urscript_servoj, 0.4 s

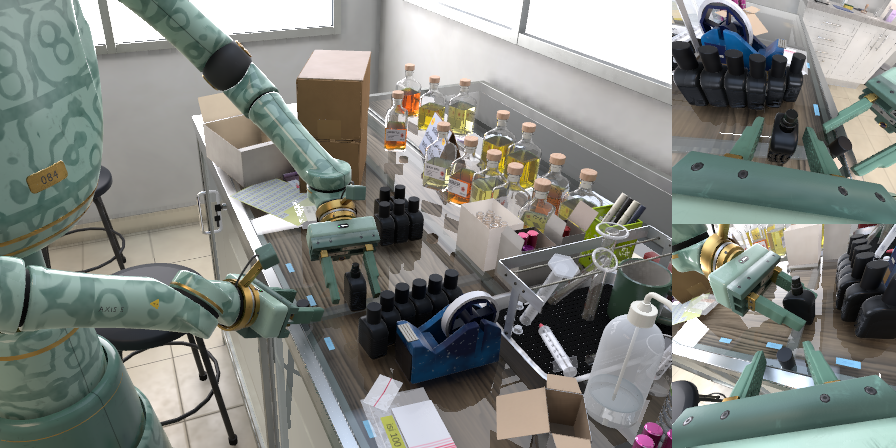R joints 34 -1 -72 50 -87 18 -75, 426 157 21, 29 82 -50, 94 -35 -1, 52. L joints 24 38 -52 65 137 -31 91, 492 215 26, 53 -68 -51, -79 -62 0, 55. Torso joints 493. Camera 771 -467 590, -36 78 -51, 91 42 0
servoj([0.5866, -0.0182, -1.2492, 0.8750, -1.5270, 0.3126, -1.3147]) # right
rq_move(135) # right
servoj([0.4221, 0.6703, -0.8993, 1.1424, 2.3965, -0.5490, 1.5942]) # left
rq_move(128) # left
set_torso([0.493])

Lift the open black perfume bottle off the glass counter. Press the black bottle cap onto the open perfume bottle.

servoj([0.5859, -0.0220, -1.2439, 0.8675, -1.5224, 0.3161, -1.3276]) # right
rq_move(227) # right
servoj([0.4249, 0.6720, -0.9014, 1.1434, 2.3959, -0.5489, 1.5981]) # left
rq_move(221) # left
